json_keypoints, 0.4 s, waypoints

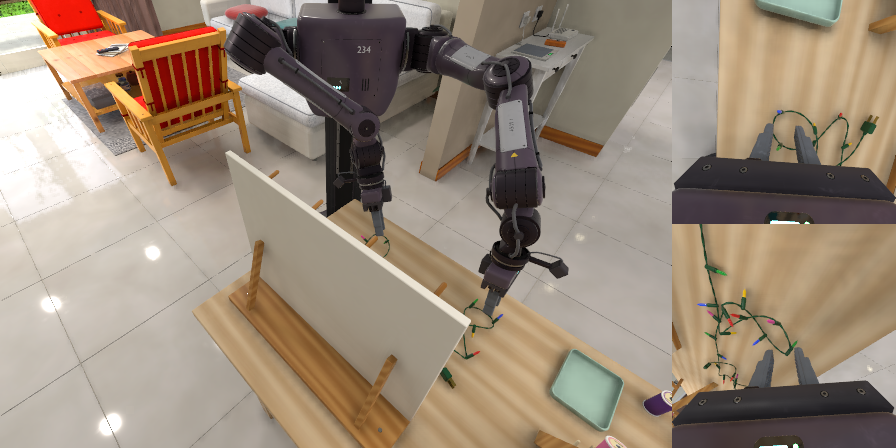R 470 83 61, 40 22 -89, -91 23 -36, 29. L 699 314 54, 24 -1 -97, 72 -67 18, 30. Base. Camera 1092 -41 702, -71 1 -71, 0 100 1
{"right": {"points": [421.5, 56.4, 168.0, 492.3, 77.4, 70.2, 447.6, 88.5, 52.7]}, "left": {"points": [670.1, 314.4, 170.7, 716.7, 297.2, 58.7, 680.8, 330.4, 49.7]}, "base": [0.0, 0.0, 0.000]}

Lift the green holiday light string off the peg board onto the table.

{"right": {"points": [421.0, 56.0, 245.0, 491.9, 76.9, 147.3, 447.2, 88.0, 129.7]}, "left": {"points": [669.6, 315.5, 249.2, 716.2, 298.4, 137.2, 680.3, 331.5, 128.2]}, "base": [0.0, 0.1, 0.000]}
